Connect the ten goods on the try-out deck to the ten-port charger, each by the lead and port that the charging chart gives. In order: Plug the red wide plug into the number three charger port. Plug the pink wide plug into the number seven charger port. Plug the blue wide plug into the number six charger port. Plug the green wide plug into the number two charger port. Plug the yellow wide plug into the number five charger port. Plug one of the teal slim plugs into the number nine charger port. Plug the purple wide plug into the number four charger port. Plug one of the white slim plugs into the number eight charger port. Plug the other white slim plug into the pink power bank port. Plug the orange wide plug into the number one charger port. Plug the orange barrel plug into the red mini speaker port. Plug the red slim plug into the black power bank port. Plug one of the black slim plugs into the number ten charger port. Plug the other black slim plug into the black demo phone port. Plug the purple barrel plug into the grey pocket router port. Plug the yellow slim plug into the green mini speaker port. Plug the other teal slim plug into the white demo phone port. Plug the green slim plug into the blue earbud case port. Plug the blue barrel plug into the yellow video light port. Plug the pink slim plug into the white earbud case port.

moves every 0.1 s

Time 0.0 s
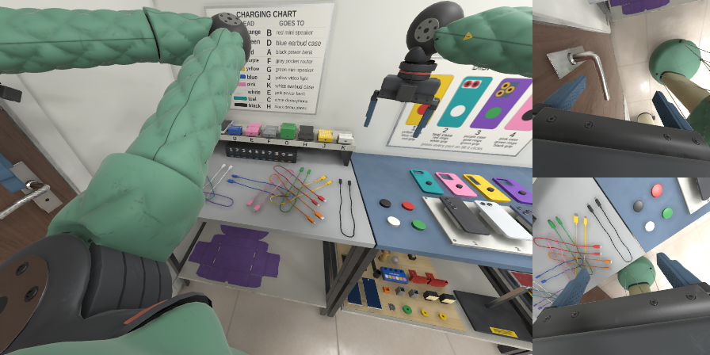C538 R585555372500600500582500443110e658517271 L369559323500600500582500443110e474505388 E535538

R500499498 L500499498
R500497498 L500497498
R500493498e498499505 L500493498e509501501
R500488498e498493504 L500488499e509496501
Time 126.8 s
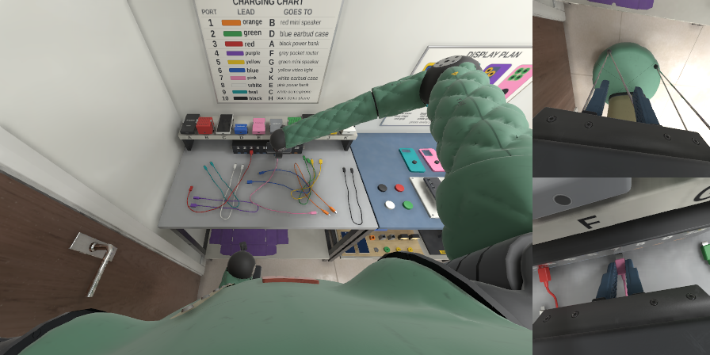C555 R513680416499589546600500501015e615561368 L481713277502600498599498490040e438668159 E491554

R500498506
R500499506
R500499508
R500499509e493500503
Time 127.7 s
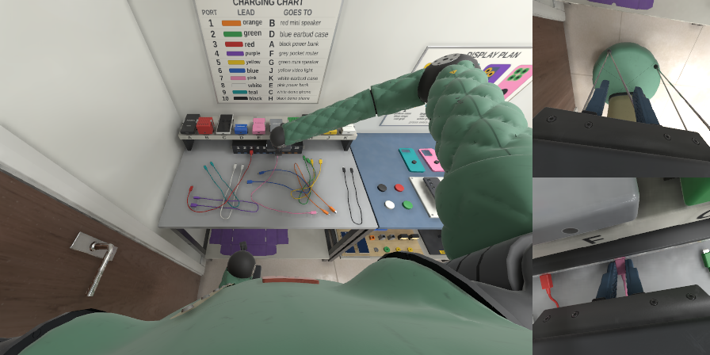C554 R513680420499589546600500501015e614560369 L481713277502600498600498490040e439668160 E491554

hold
hold
hold
R499499498500501499510
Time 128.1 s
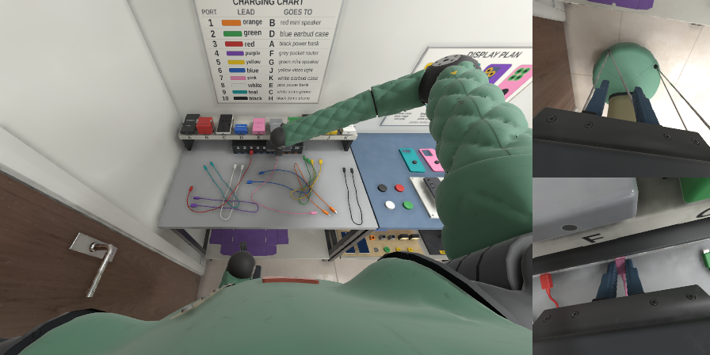C555 R513680419499588547600500501015e614560368 L481713277502600498599498490040e439668159 E491554

hold
R499499498500500500500
hold
hold
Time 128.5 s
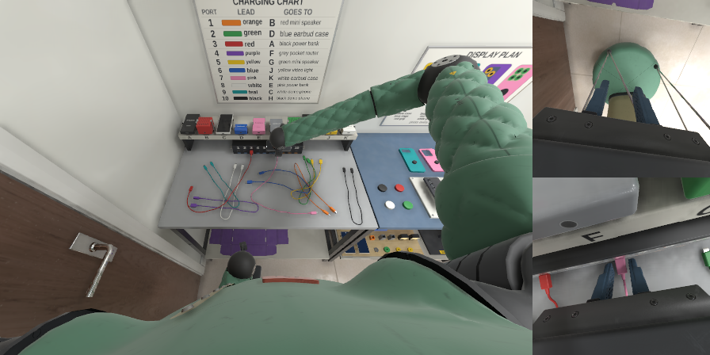C555 R513680419500588547600500500025e614560368 L482713277502600498599498490040e439668159 E491554

hold
R500492494
R500482484
R499474472500493500500e513484495
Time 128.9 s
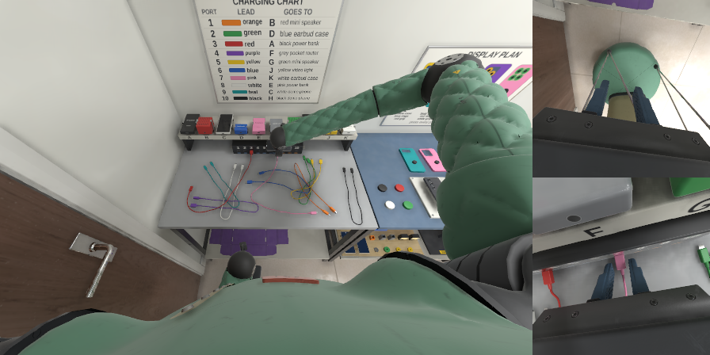C555 R513677416500588547600500500025e616559367 L482713277502600498599498490040e439668159 E491554

R498473462500481500500e521478491
R494478459500471500500e526487487
R486486462500466500500e521499488
R479495468500464500500e510500494
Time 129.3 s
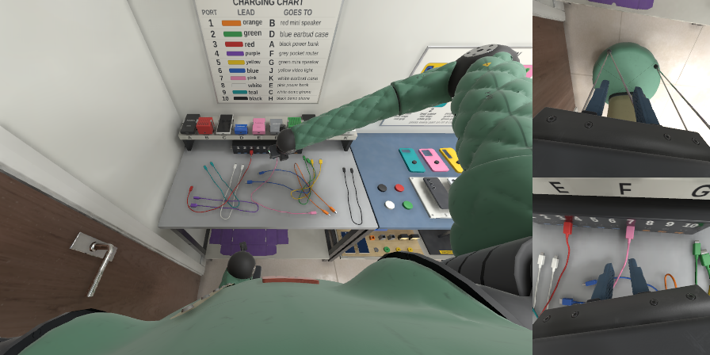C554 R510668400483588544593500537025e625554363 L481713277502600498599498490040e438668160 E491554

R476499474500464500500e505502497
R473500476500463500500e500501500
R473500477500463500500e497500502
R473499478500463500500e490496506
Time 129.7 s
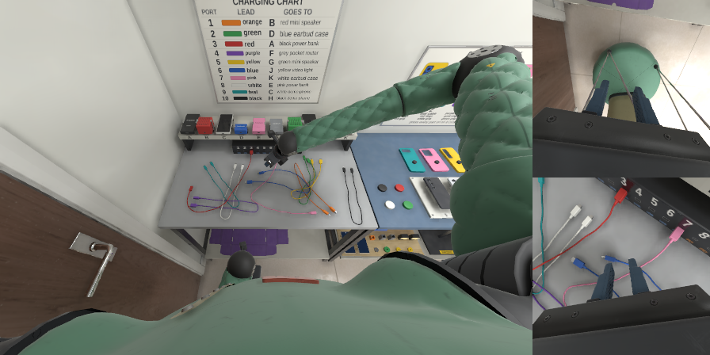C555 R500669390463588529561499579025e626554362 L481713277502600498600498490040e438668159 E491554

R473502478500465501500e487502507
R472502478500465501500e481500510
R471502477500467500500e478500512
R472507478500470500500e476507512
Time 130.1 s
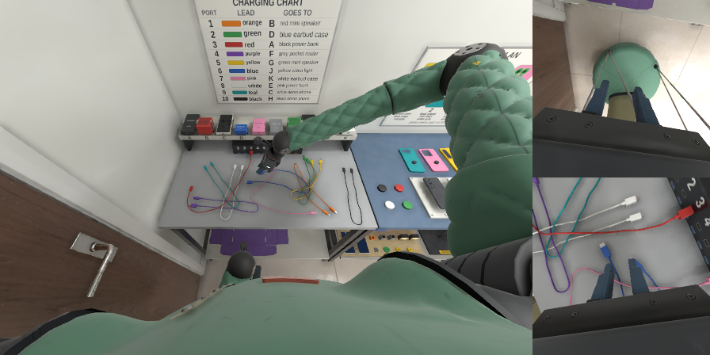C554 R488670381454588507515500599025e619554366 L481713277502600498600498490040e438668159 E491554

R478513483500476500500e480515509
R487513490500483501500e487516505
R495508494e494510502
R499500497e499505500
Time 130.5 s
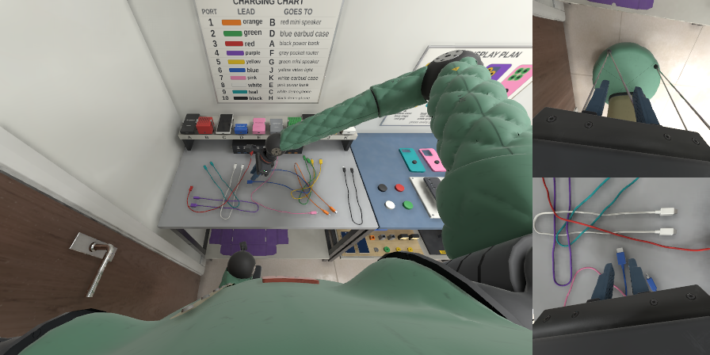C555 R483675376452588495489500599025e614558368 L482713277502600498599498490040e439668159 E491554

hold
hold
hold
R494507499500501499500
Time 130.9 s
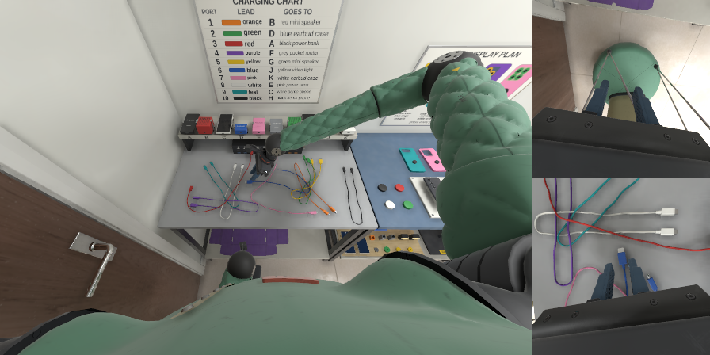C555 R482675376452588495490500599025e614558369 L481713277502600498600498490040e439668159 E491554

R490516499500502499500
R490519498500502499500
R494517499501502499500
R497514499
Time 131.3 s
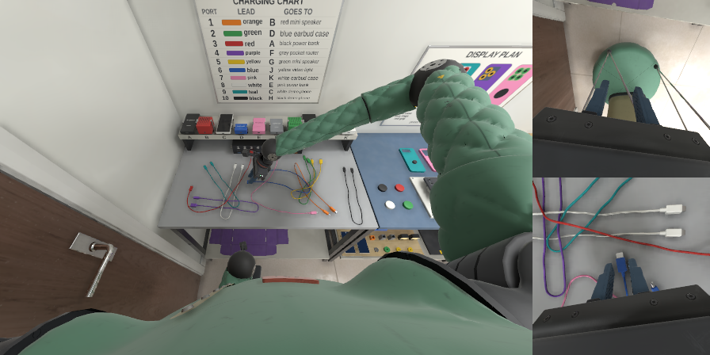C555 R479682376454589497492500600025e609564370 L482713277502600498599498490040e439668159 E491554

R499510498
R500504498500500500500
hold
hold
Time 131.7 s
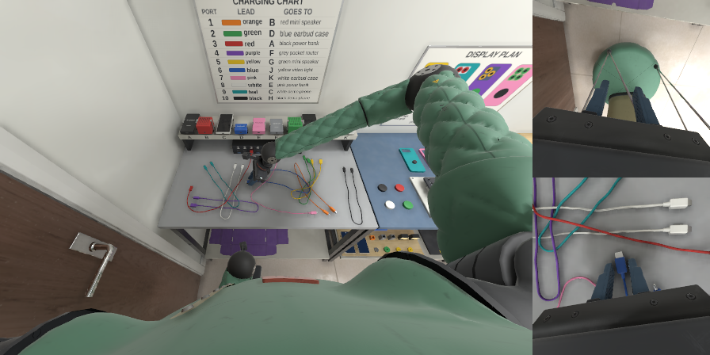C555 R479685376454589497493500600025e609566370 L482713277502600498600498490040e439668159 E491554

R499499499500500500475
hold
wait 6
R500498499
hold
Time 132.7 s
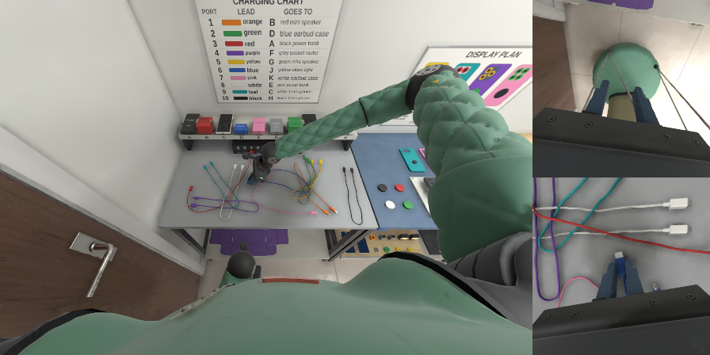C555 R479685376454588497493500600015e609566370 L482713277502600498599498490040e439668159 E491554

hold
hold
R487490499e489495505
R473481499e479492509
R461477499500500499500e467491513
